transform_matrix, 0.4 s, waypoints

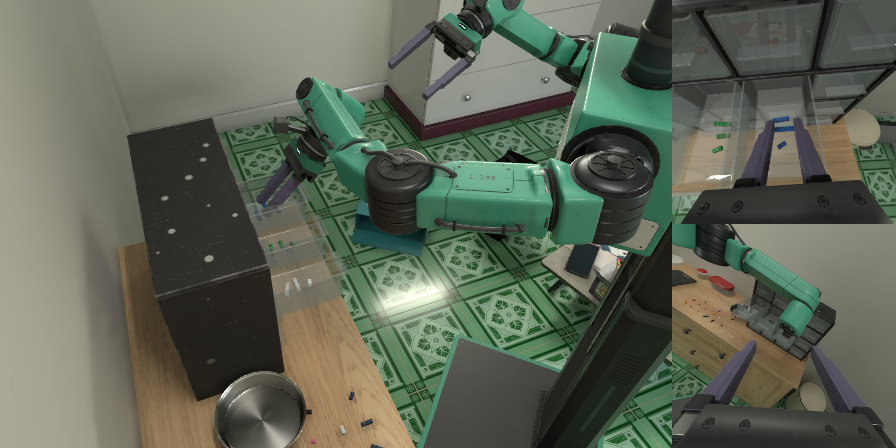R 408 -81 376, 46 80 -39, 88 -37 29, 80. L 606 149 180, 48 49 -73, 72 -70 0, 27. Camera 174 775 871, 29 -64 -71, -91 -41 -1
right matrix: -0.083 0.883 0.462 0.408 0.480 -0.371 0.795 -0.081 0.873 0.288 -0.393 0.376; gripper: 0.080
left matrix: 0.508 0.716 0.478 0.606 0.520 -0.698 0.492 0.149 0.686 -0.002 -0.727 0.180; gripper: 0.027

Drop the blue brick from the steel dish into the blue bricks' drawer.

right matrix: -0.084 0.883 0.462 0.408 0.480 -0.371 0.795 -0.081 0.873 0.289 -0.392 0.376
left matrix: 0.511 0.712 0.482 0.606 0.520 -0.702 0.486 0.149 0.685 0.002 -0.729 0.172; gripper: 0.042
